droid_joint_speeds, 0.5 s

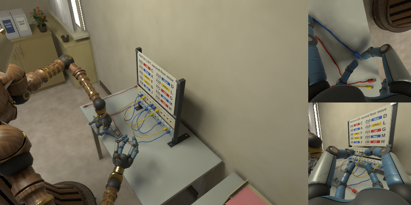R joints 73 69 -132 119 68 42 115, 608 -103 1022, 63 72 31, 68 -30 -67, 50, tips 0 -35 178, 35 0 179, 0 35 179, -35 0 179. L joints 53 87 -119 125 70 -69 113, 507 218 805, 0 0 -100, -80 -60 0, 20, tips 0 20 163, 146 0 157, 0 -20 162, -144 0 159. Torso joints 322. Base. Camera 374 -921 2049, 33 68 -65, 91 -42 2

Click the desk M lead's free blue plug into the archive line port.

[-0.17, 0.22, -0.01, -0.17, -0.21, 0.19, 0.46, 0.74, 0.000, 0.000, 0.000, 0.000, 0.000, 0.000, 0.000, 0.000, 0.000, 0.000, 0.000, 0.000, -0.01, -0.05, -0.07, -0.08, -0.06, 0.06, -0.04, 0.90, 0.000, -0.002, 0.002, 0.000, 0.000, 0.000, 0.000, 0.002, 0.000, 0.000, 0.000, 0.000, -0.001, 0.000, 0.000, 0.000]
